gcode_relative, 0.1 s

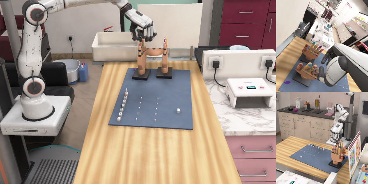R 609 266 221, 0 1 -100, 99 -17 0, 3, tips 25 49 154, 26 85 157, 9 62 105, -14 57 93, -30 55 85. Base. Camera 714 -1308 823, -8 86 -50, 100 8 -2

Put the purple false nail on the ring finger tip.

G91 G1 X1.4 Y-0.2 Z3.6 A0.0 B0.0 C0.0 S4.1
